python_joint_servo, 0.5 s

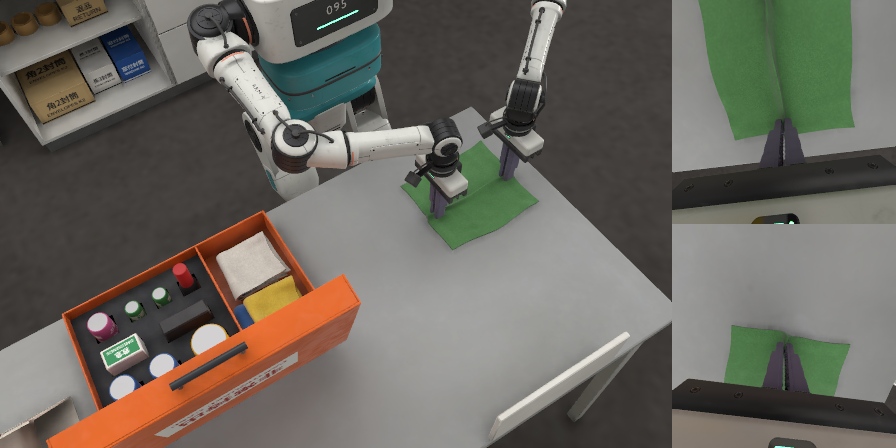R joints 75 0 -93 70 -103 82 -18, 462 54 23, 0 0 -100, -100 0 0, 4. L joints 88 48 -111 97 86 -68 -39, 465 254 23, 1 0 -100, -100 0 -1, 4. Torso joints 344. Base. Camera 1114 -496 1253, -51 22 -83, 51 86 -8
right.servo_j([1.313, 0.003, -1.630, 1.230, -1.797, 1.427, -0.323])
right.gripper.move(0.004)
left.servo_j([1.542, 0.830, -1.937, 1.701, 1.493, -1.186, -0.676])
left.gripper.move(0.004)
torso.move(0.344)
base.move(0.000, 0.000, 0.000)

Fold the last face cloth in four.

right.servo_j([1.395, 0.016, -1.548, 1.272, -1.746, 1.536, -0.316])
left.servo_j([1.665, 0.859, -1.913, 1.752, 1.580, -1.292, -0.682])
torso.move(0.341)
